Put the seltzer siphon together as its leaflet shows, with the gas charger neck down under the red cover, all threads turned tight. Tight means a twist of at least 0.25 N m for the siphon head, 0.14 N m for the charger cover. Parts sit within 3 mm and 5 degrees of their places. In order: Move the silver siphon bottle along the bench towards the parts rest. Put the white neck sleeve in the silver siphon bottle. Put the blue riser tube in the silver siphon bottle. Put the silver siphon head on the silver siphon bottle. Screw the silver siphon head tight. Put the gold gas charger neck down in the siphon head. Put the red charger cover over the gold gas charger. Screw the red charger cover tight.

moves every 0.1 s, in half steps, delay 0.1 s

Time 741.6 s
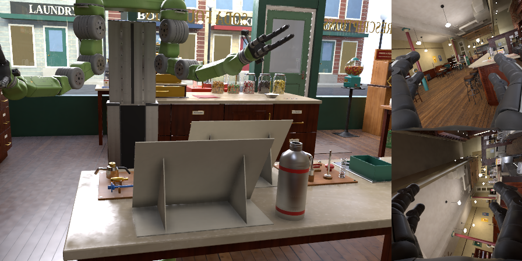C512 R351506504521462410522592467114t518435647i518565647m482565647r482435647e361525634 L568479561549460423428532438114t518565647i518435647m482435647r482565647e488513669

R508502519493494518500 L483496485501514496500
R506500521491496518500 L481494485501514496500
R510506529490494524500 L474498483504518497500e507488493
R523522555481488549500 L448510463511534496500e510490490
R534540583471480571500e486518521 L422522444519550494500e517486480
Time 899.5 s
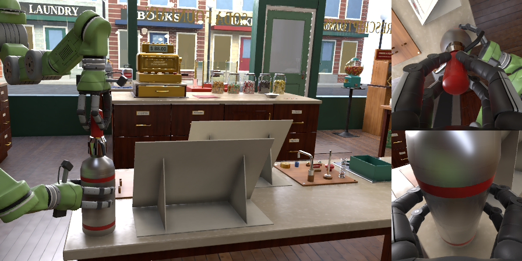C512 R433594481545525586588501453086t518448647i518550647m482549647r482448647e345554470 L434546483500600500484500401006t522506644i518484648m482498643r482512646e378508532

Lt498512502i500497499m500483504r500507500
Lt498506500m500487502
Lm500491501
Lt499501500m500498500
hold
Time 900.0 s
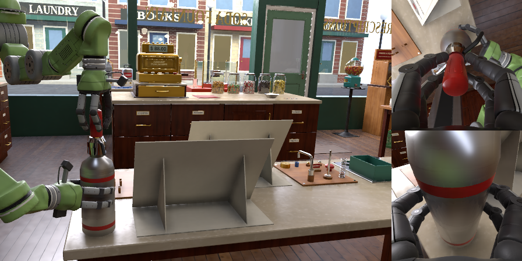C512 R433594481545525586589500454086t518448647i518550647m482549647r482448647e345554470 L434546483500600500483500401024t519520646i518480647m482478647r482519646e379508532

L496498503500480500500
L496496503500444500500m500502500
L496496503500418500500
L496498503500410500500m500501500
L496498503500430500500e500492500
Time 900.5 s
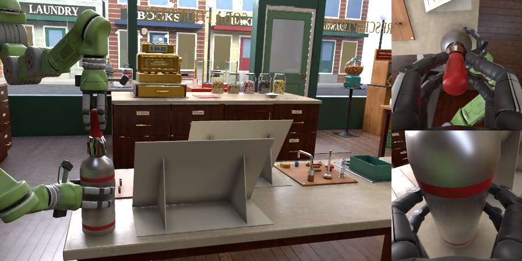C512 R433594481544525586589500454086t518448647i518550647m482549647r482448647e345554470 L434546483500600500527500404024t519520647i518480647m482480647r482520647e378506532

L496498503500466500500
hold
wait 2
Lt500495500i500505500m500506500r500495500
hold
Lt500495500i500505500m500506500r500495500
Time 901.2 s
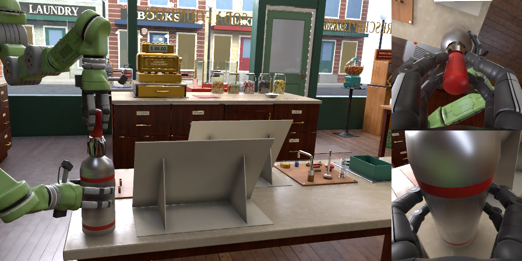C512 R433594481544525586589500454086t518448647i518550647m482549647r482448647e345554470 L434546483500600500549500413020t519518647i518482647m482483647r482518647e378505532

Lt500495500i500505500m500505500r500495500
Lt500497499i500506498m500506498r500495498
Lt500492496i500514494m500514494r500487495
Lt500490495i500515493m500515493r500487494
Lt500492497i500512495m500511495r500490496
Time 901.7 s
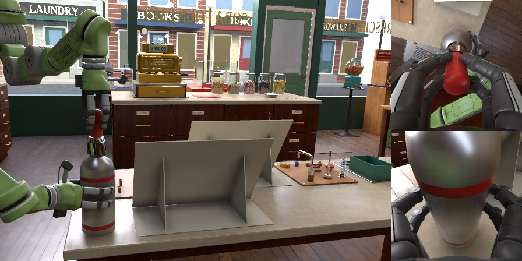C512 R433594481544525586589500454086t518448647i518550647m482549647r482448647e345554470 L433546483500600500549500413008t519512645i518488646m482490646r482510645e378505532

L498496502500508500500t499491497i500515494m500513494r500487495
L498498502500522500500t499492497i500514494r500488495
L498498502500526500500
hold
hold
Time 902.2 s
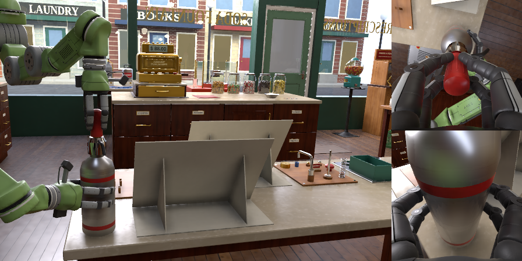C512 R433594481545525586589500454086t518448647i518550647m482549647r482448647e345554470 L434546483500600500538500407005t520509645i518488646m482493645r482509645e378506532

Lt499492497i500515494m500512495r500488495
Rt500523499i499461493r499542493 Lt499493497i500514494m500511495r500489495
L496498501498522500500t498494498i500513495m500509496r500490496
L496498501498560500500t498495498i500512496m500508497r500492497
L498498502500564500500t498496498i500511496m500506497r500493497
L498498502500534500500t498498499i500510497m500503499r500495498
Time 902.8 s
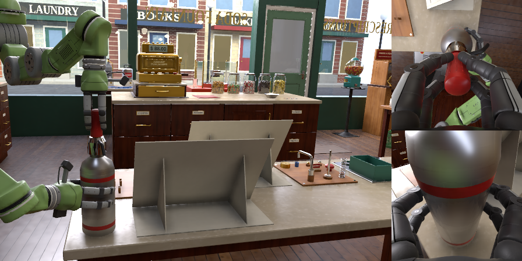C512 R433594481545525586589501454086t518448647i518550647m482549647r482448647e345554470 L434546483500600500517500402005t520508645i518487646m482495644r482509645e378507532

Lt498500500i500508497m500500499r500496498
Lt497502501i500506498m500498500r500497499
L496498503500502498500i500505498m500496501r500498500
Lt497503501r500499500
Li500504499m500495502r500499500
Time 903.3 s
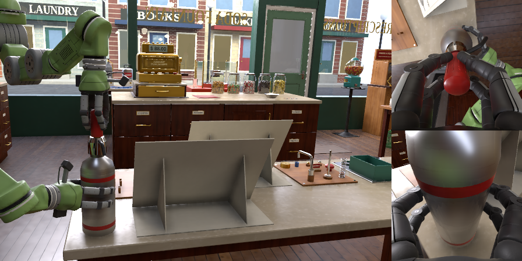C512 R433594481545525586588501453086t519448647i518550647m482549647r482448647e345554470 L434546483500600500503500400005t521507645i518486647m482497644r482510645e378508532

L498498502500512500500t497503501r500500501
L498498502500530502500r500499500
L498498502500532502500r500499500
L498498502500518500500t498503501i500504499m500494502r500500499
hold
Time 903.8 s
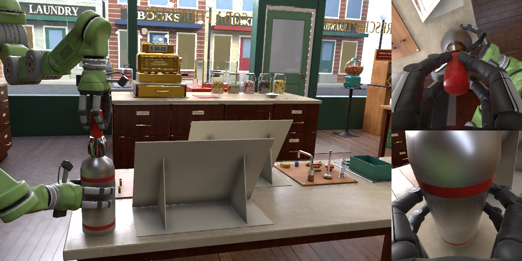C512 R433594481545525586588501453087t519448647i518550647m482549647r482448647e345554470 L434546483500600500486500401006t521507644i518485647m482497644r482511646e379508532

Lt497505502i500503499
hold
Lt499506502m500492503r500501500
Lt499508502i500499500m500488503r500503501
Lt499512502i500496500m500484503r500507501
L496498503500502500500t498510501i500496499m500484502r500507500
Lt498505500i500497499m500488501r500505500
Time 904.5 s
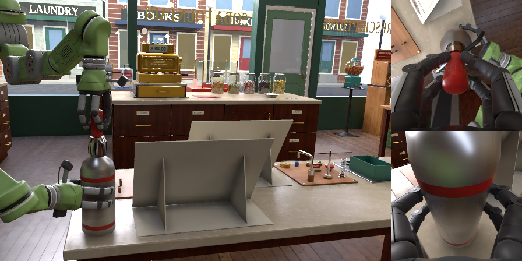C512 R433594481545525586589501454086t518448647i518550647m482549647r482449647e345554470 L434546483500600500485500401019t520517646i518482647m482487646r482516647e379508532

Lm500492501
L498498502500484500500i500499500m500498500
L496496503500458500500m500501500
L496496503500440500500
L496498503500432500500
